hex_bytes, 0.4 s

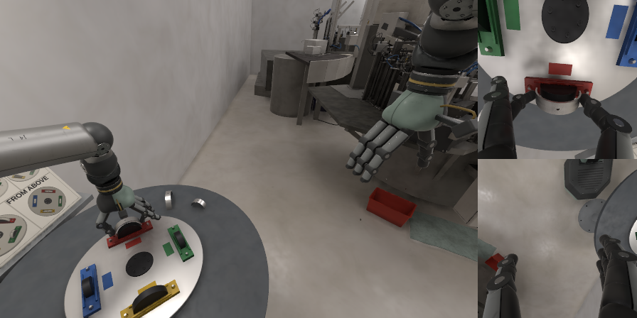R 308 241 349, 0 100 -1, -98 0 -18, 126, tips 0 -75 145, 23 74 147, 0 74 147, -23 74 147. L -342 524 433, 1 100 0, -82 1 -57, 69, tips 0 45 145, 23 -86 142, 0 -41 147, -23 -78 145. Base. Camera 583, 0 55 84, 100 0 0

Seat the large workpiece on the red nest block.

8008008008008008000008008008008008008008008008008008008008047FE86E800800800926800800800800800800800800800800800800800800800
